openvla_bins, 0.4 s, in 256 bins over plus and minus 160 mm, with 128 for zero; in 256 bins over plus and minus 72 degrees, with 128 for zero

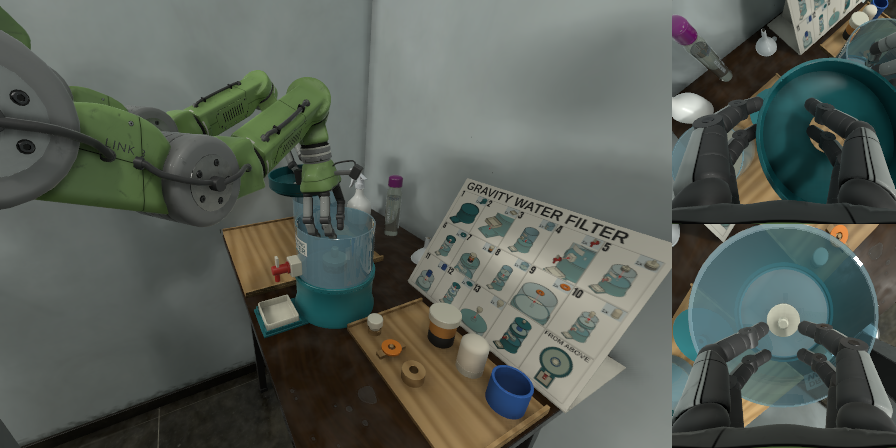R -16 11 653, 14 92 37, -32 40 -86, 31, tips 18 -24 146, 18 24 147, -18 24 147, -18 -24 146. L -55 -145 822, 58 80 15, -33 40 -86, 44, tips 18 30 147, 18 -30 147, -18 -34 147, -18 36 147. Base. Camera 471, 1 -91 -42

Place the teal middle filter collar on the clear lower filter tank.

165 98 86 132 131 116 64 128 128 128 128 128 128 128 128 128 128 128 128 128 128 128 128 128 128 61 128 128 128 128 128 128 128 128 128 128 128 128 128 128 128
